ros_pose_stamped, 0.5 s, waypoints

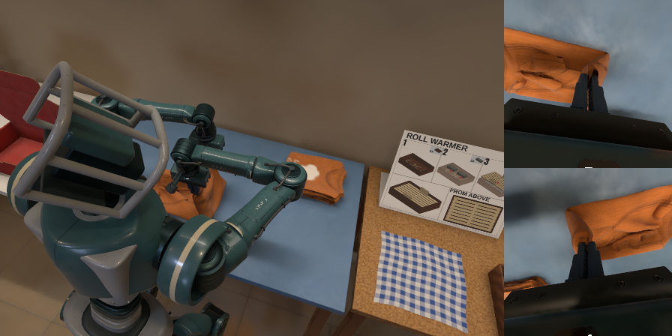R 342 6 954, 15 3 -99, -19 98 0, 4. L 480 37 956, 6 1 -100, 18 -98 0, 4. Base. Camera -211 -443 1808, 63 28 -73, 45 -89 4
right_pose: {position: {x: 0.3419, y: 0.0064, z: 0.9539}, orientation: {x: -0.093, y: 0.993, z: 0.007, w: 0.077}}
right_gripper: {position: 0.0037}
left_pose: {position: {x: 0.4804, y: 0.0372, z: 0.9559}, orientation: {x: -0.995, y: -0.091, z: -0.031, w: 0.001}}
left_gripper: {position: 0.0043}
base: {forward: 0.0000, left: 0.0000, turn_left: 0.000}

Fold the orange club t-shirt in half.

right_pose: {position: {x: 0.3422, y: 0.0067, z: 0.9538}, orientation: {x: -0.094, y: 0.993, z: 0.007, w: 0.077}}
right_gripper: {position: 0.0000}
left_pose: {position: {x: 0.4807, y: 0.0376, z: 0.9556}, orientation: {x: -0.995, y: -0.091, z: -0.031, w: 0.000}}
left_gripper: {position: 0.0000}
base: {forward: -0.0128, left: 0.0766, turn_left: 0.001}
